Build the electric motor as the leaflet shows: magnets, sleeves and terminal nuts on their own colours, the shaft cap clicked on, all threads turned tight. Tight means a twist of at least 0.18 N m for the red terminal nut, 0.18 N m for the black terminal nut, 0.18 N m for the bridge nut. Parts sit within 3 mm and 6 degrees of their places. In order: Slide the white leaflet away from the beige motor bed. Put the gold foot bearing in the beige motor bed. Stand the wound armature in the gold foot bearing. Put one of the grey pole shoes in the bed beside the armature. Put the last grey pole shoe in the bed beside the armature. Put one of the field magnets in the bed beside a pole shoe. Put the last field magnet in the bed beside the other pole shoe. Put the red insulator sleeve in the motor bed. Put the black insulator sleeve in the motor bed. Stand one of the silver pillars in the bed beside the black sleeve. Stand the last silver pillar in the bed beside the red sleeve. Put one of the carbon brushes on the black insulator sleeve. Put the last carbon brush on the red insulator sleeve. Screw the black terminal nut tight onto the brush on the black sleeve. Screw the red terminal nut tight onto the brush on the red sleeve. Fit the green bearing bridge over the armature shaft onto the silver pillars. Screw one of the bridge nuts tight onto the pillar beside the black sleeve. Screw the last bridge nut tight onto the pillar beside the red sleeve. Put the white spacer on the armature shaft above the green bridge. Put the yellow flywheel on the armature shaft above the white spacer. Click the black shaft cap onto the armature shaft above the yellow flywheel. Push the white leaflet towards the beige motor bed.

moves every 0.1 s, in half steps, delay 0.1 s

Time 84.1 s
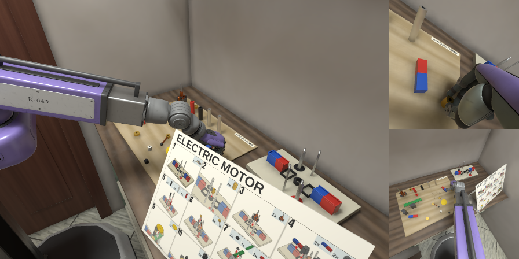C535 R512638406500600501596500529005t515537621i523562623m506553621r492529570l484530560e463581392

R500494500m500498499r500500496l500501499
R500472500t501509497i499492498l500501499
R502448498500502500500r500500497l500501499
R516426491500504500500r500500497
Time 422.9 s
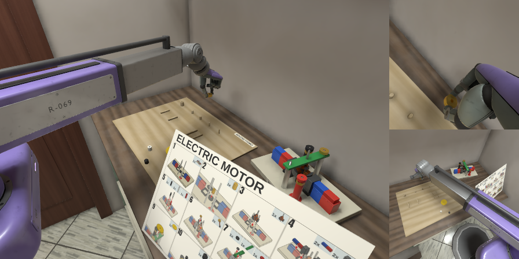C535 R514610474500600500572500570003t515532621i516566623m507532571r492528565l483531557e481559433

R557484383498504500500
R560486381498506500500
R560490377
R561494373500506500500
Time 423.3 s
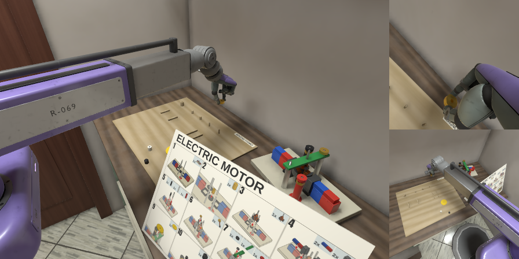C535 R525607452500600500574500567003t515532621i516566623m507532570r492529564l483531556e489556414

R562496371
R562496371498506500500
R564496370498506500500
R564498370498506500500
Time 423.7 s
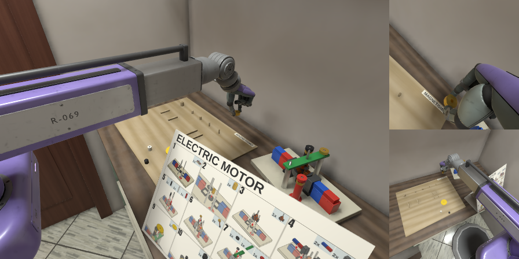C535 R537607428500600500576500565003t515532621i516566623m507532570r492529564l483531556e497556393

R564498370
R564498370500506500500
R564498370
R564498368498506500500
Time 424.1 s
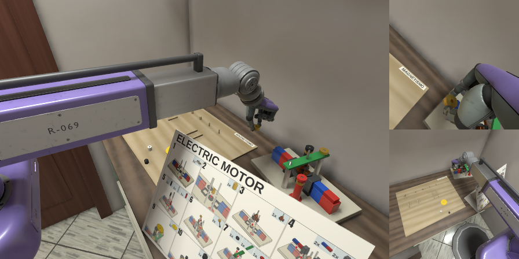C535 R549607403500600501578500562003t515532621i516566623m507532570r492529564l483531556e507555373

R562498371498506500500
R560498377498506500500
R551498394
R538498418498504500500
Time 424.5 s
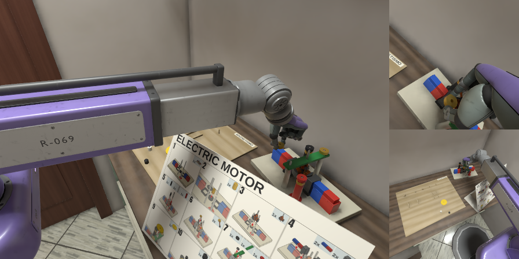C535 R561607379500600500580500560003t515532621i516566623m507532570r492529564l483531556e516555354

R524498450
R511498476
hold
Rt502511496i501488497
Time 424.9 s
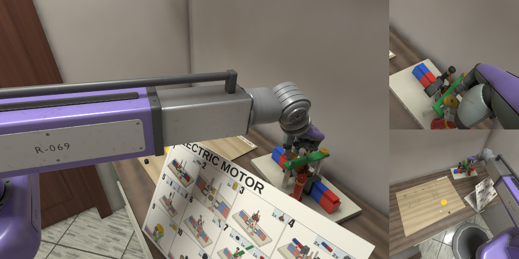C535 R566607371500600500581501559003t515532621i516566623m507532570r492529564l483531556e521555345

hold
hold
hold
R498498500
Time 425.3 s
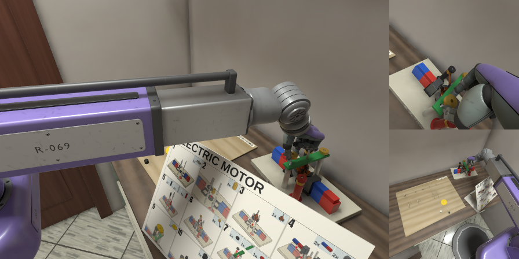C535 R565607371500600499581501559003t517532621i515566622m507532570r492529564l483531556e521555345

R498498502
hold
hold
hold
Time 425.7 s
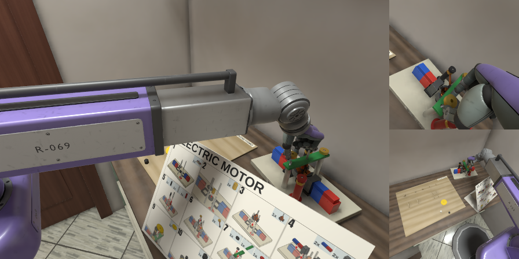C535 R565607371500600499581501558003t517532621i515566622m507532570r492529564l483531556e521555345

R499508496502500500500
R499514496504498501500
R499514496
R499504496502500500500t500511497
hold
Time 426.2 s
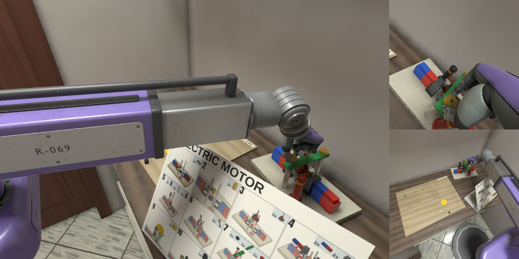C535 R565609371499600501581500559003t517532621i515566622m507532570r492529564l483531556e521557344

hold
R500498500
R500500500
R500504500500500502500
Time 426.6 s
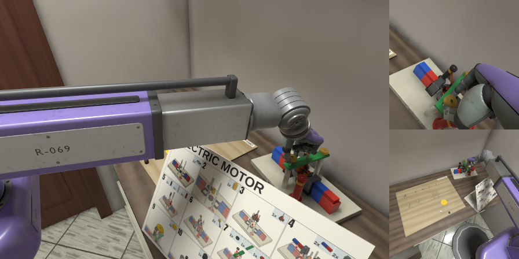C535 R565609370499600501581500559003t517531622i515566622m507532570r492529564l483531556e521558344

R500506500
R500508500
R500508500
R498510498
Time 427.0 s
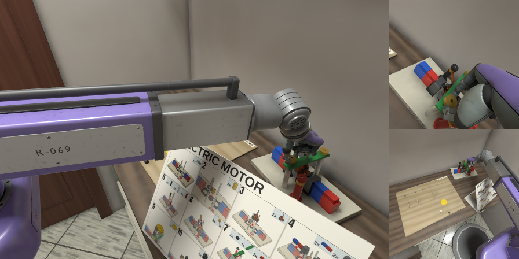C535 R566611371498600501581501559003t517531622i515566622m507532570r492529564l483531556e522559344

R498510498
R498508498t499511496
hold
hold
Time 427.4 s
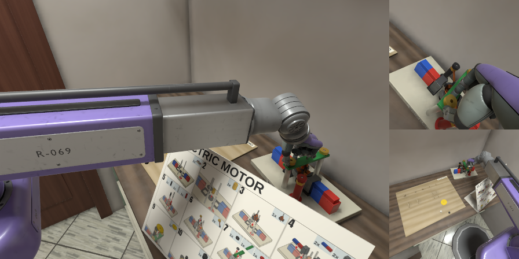C535 R566613371498600501581501559003t517531622i515566622m507532570r492529564l483531556e522560344

Rt499508498i501492499
R500500500500498500500t500502500i500498500r500500499
Rt500499500i500501500r500499500
Rr499500500
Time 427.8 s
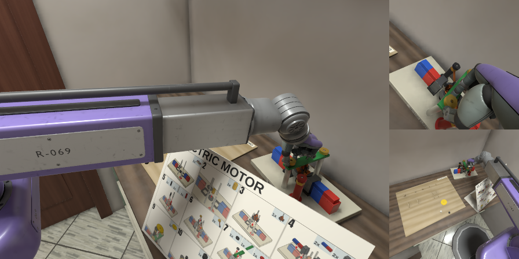C535 R566613371498600501581501559004t516530622i515566623m507532570r492529564l483531556e522560344

R498500498t500500499i500501500r500501500
R497498495t500499500i500501500r500501500
R494498480500500498500t500497500i500503500
R486498465498502498500t500496500i500504500r500500499
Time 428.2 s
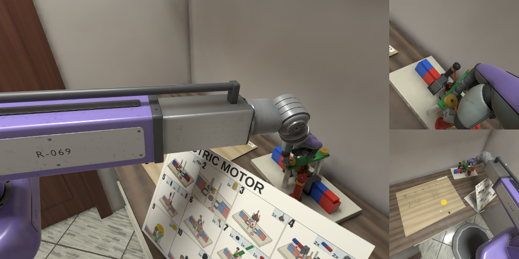C535 R565613370498600501580501559006t516529622i515568623m507532570r492529565l483531557e522561344

R480500457i500503500
R474498466
R467498479i501495500
R462498495i501492500
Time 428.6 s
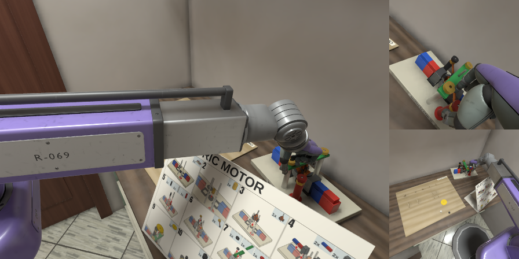C535 R562613364500600500581500559015t516525622i514579623m507532570r493529564l483531557e518561339

R463500511i502490499
R470500529500498500500i502491499
R485500538
R501498535t500497500i500503500m500501507r499500503l500500506
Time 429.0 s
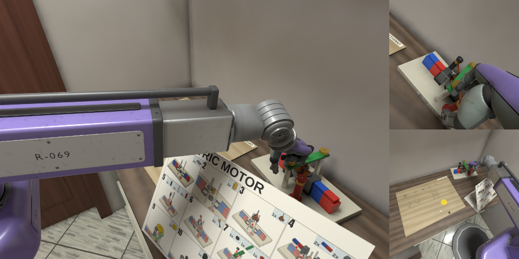C535 R556613366500600500581500559010t516525622i516569622m507532570r493529564l483531557e512561339

R517498526i499505501m500501506r499499506l500500509
R527498517t499497500m499503511r499501509l500500505
R534498503i499507501m499502508l500500502
R535498488i498510501m499502507r500502504l500500502
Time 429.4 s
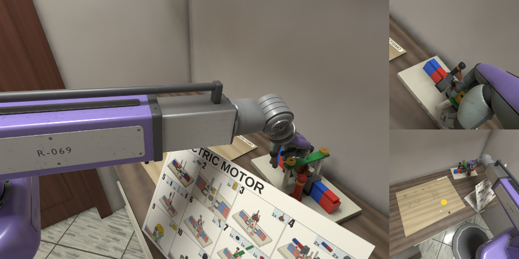C535 R559613371499600500581500559013t516522622i516567622m507534579r492529573l483531563e515561344

R528498473i498509500m500501503l500501505
R515498464i498505500
R495498462i499500500
R480498468i500498500
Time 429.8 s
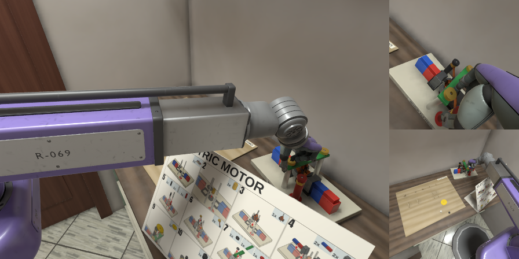C535 R564613366500600500581500559020t515522622i514579623m506535584r492531576l482532567e520561342

R469500480i500496500
R465500493i501493500
R465498512i502490500
R468498527i502490500
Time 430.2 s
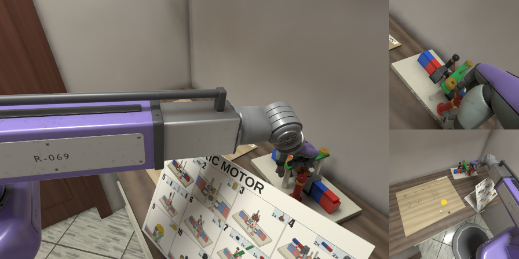C535 R560613362500600500581500558021t515522622i513580623m507535584r492531576l482532567e515561338

R480500543i502492500
R498500540i501500500
R517498530i500501500m500500501r500500501l500500502
R530498516i499503500
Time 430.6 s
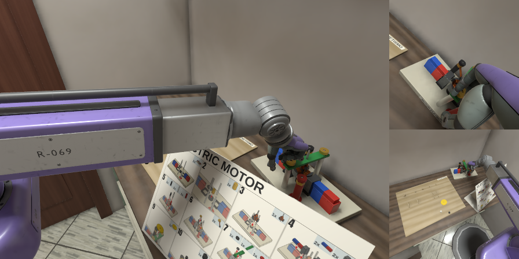C535 R557613370500600500581500559016t515522622i516570623m507535584r492531576l482532567e512561343

R534498503i499505500m500501502
R535498488i498508500
R526498472i498507500
R514500462i498502500
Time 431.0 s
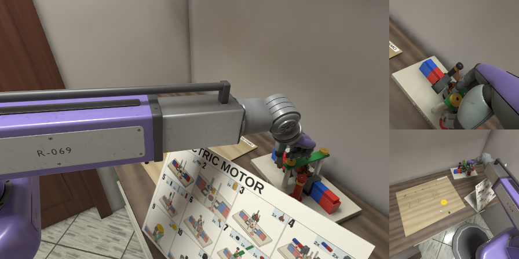C535 R563613370499600500581500559019t515522622i516576623m507536586r492531577l482532569e518561344

R495498460
R482498468i500497500
R469498480i500495500
R465500493i501493500
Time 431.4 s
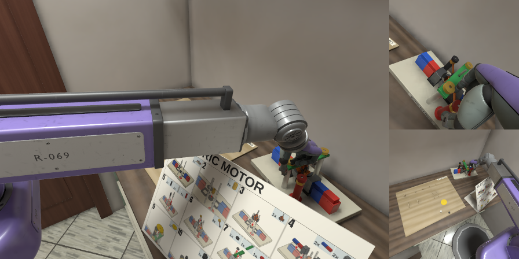C535 R562613364500600500581500559022t515522622i513580623m507536586r492531577l482532569e518561339

R463500511i501491500
R468498527i502491500
R480500541i501494500
R501498537i500500501l500501501
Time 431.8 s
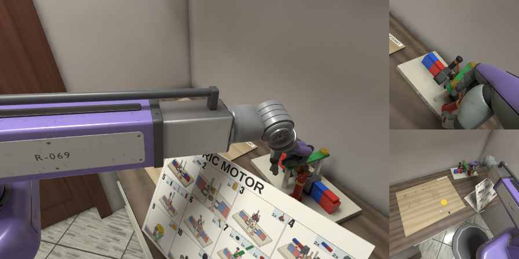C535 R556613366500600500581500558017t515522622i515570623m507536586r492531577l482532569e512561339

R517498528i500503500
R529498518i500504500l500501501
R534500503i499507500l500500501
R535500488i499509500
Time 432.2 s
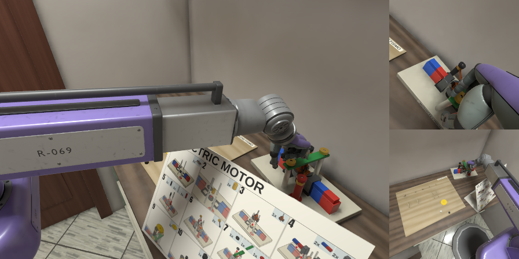C535 R559614371499600500581501559015t515522622i516567623m507536586r492531577l482532569e515561344

R526498470i498509499
R514498462i498503499
R495498462
R482498468i499497499
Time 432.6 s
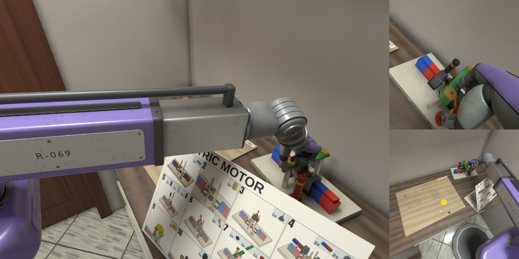C535 R564614366500600500581500559021t515522622i514579623m507536586r492531577l482532570e519561342

R471498480i500495500
R465498493i501493500
R463498511i501490500
R468500527i502490500
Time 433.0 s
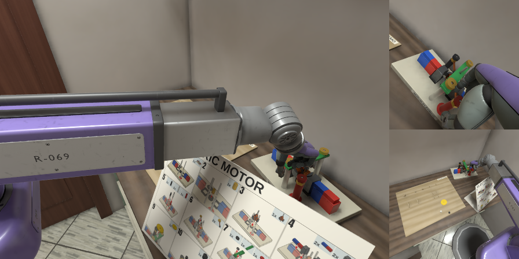C535 R560614362500600500581500558021t515522622i513580622m507536586r492531577l482532570e515561338

R480500543i502491500
R498500540
R517498530i500502501
R528498516i500504501r499500500
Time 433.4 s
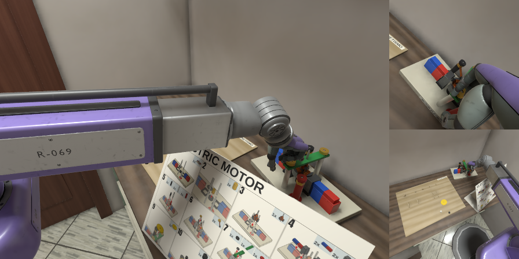C535 R557614370500600500581500559016t515522622i516569622m507536586r492531577l482532570e512561343

R534498503
R535498488i498509500
R528498473i498509500
R513498464i498506500
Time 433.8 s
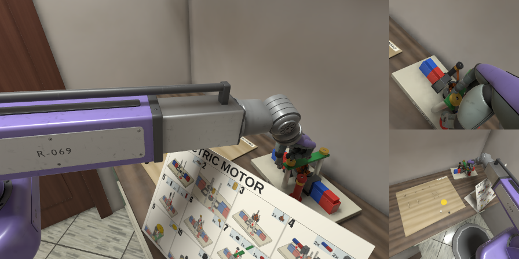C535 R563614370499600500581500559019t515522622i516575623m507536586r491531578l482532570e518561344

R495498460
R482498468i499497500
R469500480i500495500
R465500493i501493500
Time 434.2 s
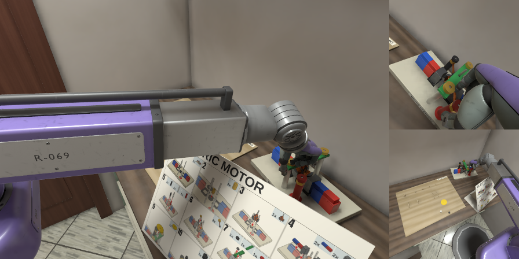C535 R562614364500600500581500559022t515522622i513581623m507536586r491531578l482532570e518561339

R463500511i501491500
R470498527i501491499
R480498541i501493499
R499498538i501499500
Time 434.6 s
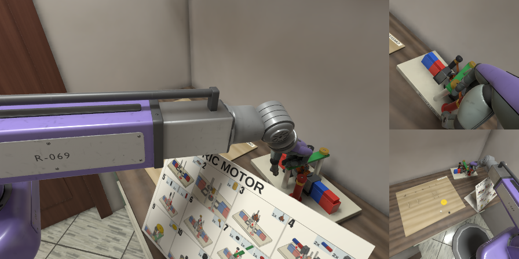C535 R557614365500600500581500558017t515522622i515570622m507536586r491531578l482532570e512561339

R517498530i500503500
R529500518i500504501
R534498503i499507501
R534498490i499508501
